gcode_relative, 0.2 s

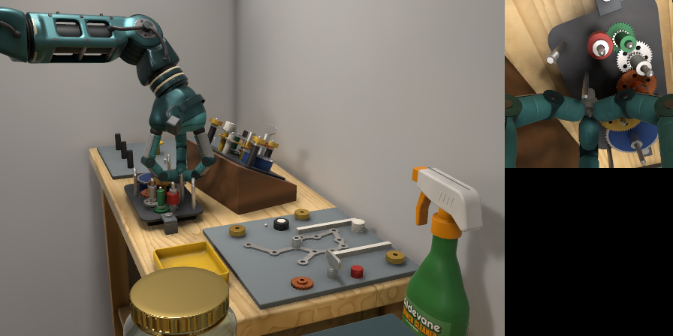R 345 -200 49, 0 0 -100, -5 100 0, 9, tips 0 -13 136, 12 7 136, -10 6 137. Base. Camera -384 -744 379, 83 46 -32, 49 -87 1

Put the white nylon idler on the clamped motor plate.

G91 G1 X-0.1 Y0.1 Z0.3 A0.0 B0.0 C0.0 S14.8
M100 (thumb) 0.0 -0.9 0.0
M100 (index) 1.0 0.8 -0.1
M100 (middle) -1.4 1.0 0.0
